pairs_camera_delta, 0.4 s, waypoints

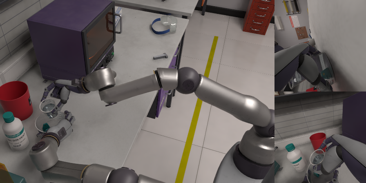R -339 52 1052, -61 79 13, -65 -58 50, 25, tips 16 17 137, 26 86 138, 6 31 79, -11 28 70. L -339 147 1110, -60 -10 80, -75 42 -51, 106, tips 17 14 135, 28 -113 138, 6 -115 138, -18 -120 132. Camera 885, 3 -75 -67

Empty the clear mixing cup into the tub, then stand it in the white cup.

R: position x=+0 y=+0 z=+0 grip=-15 thumb thumb_x=+2 thumb_y=+14 thumb_z=-2 index index_x=-1 index_y=-14 index_z=-2 middle middle_x=+0 middle_y=+0 middle_z=+0 ring ring_x=+0 ring_y=+0 ring_z=+0 | L: grip=-9 thumb thumb_x=+0 thumb_y=-5 thumb_z=+1 index index_x=+0 index_y=+2 index_z=+0 middle middle_x=+0 middle_y=+1 middle_z=+0 ring ring_x=+0 ring_y=+1 ring_z=+0
